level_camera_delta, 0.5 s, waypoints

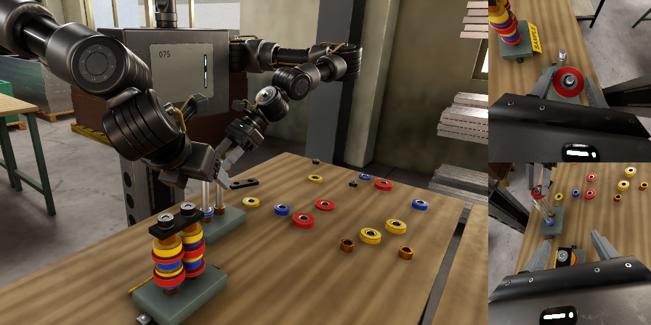R -68 261 565, 29 67 69, 92 0 -39, 78. L -58 333 830, -66 67 -35, -46 1 89, 59. Base. Camera 518, 1 37 93, 100 -2 0

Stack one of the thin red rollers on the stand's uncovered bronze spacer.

R500500500 L501586500501499500490 B500500500
